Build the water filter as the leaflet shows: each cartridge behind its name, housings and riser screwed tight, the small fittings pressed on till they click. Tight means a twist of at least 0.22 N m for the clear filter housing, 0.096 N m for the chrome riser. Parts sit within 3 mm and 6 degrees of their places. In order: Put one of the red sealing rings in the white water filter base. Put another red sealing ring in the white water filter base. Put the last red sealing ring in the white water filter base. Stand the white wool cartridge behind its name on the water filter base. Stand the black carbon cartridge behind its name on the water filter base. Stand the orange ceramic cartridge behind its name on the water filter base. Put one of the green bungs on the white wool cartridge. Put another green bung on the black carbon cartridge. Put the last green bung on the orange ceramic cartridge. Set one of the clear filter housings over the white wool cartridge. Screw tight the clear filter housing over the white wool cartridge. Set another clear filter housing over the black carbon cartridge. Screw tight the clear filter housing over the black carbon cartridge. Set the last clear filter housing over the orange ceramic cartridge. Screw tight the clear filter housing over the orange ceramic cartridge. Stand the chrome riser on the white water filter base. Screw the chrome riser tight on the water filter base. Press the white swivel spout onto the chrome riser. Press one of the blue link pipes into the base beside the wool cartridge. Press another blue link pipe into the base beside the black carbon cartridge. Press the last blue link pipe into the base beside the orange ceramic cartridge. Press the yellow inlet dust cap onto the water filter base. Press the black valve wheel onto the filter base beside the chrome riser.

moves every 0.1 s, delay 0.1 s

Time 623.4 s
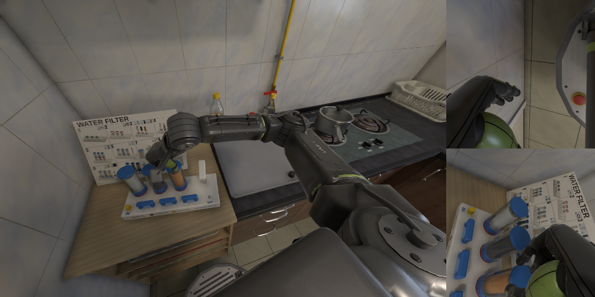C545 R462599326502599513404499529016t515525624i515569626m506543575r490540566l479539560e558568334 L439738205553561441570429489096t515512623i521394624m504394625r487393622l472396602e405620222 E475545

R554499514495494501500
R554499514495494501500e564495480
R555500514495494501500e560492475
R554499513496494501500e554490472
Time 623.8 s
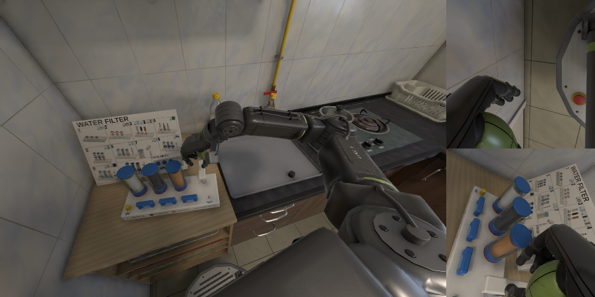C545 R482599331501600508402499521016t515525624i515569626m506543575r490540566l479539560e578567328 L438738205553561441570429489096t515512623i521394624m504394625r487393622l472396602e405620222 E475545

R554499513496494500500
R554499514495494500500
R554499514495494500500
R553500514496494500500
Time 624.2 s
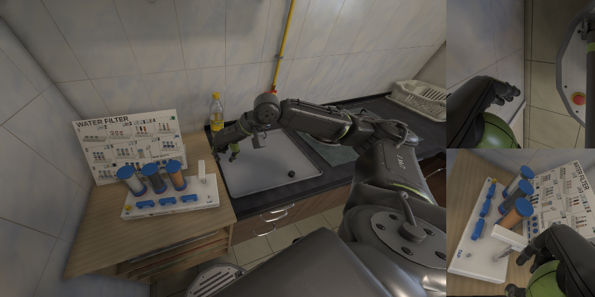C545 R508599337499600500401499511016t515525624i515569626m506543575r490540566l479539560e604562312 L438738205553561441570429489096t515512623i521394624m504394625r487393622l472396602e404620222 E475545

R554500513496494500500
R554499513496494500500
R553499513496494500500
R553500513496494500500
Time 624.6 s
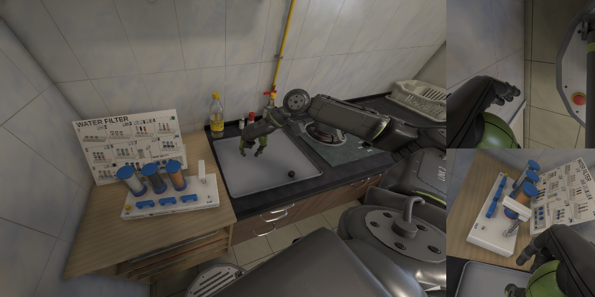C545 R531598343499600495400499502016t515525624i515569626m506543575r490540566l479539560e613557300 L438738205553561441570430489096t515512623i521394624m504394625r487393622l472396602e404620222 E475545

R553502513496493499500
R553505512495493499500
R552508512495493499500
R550515512496493498500
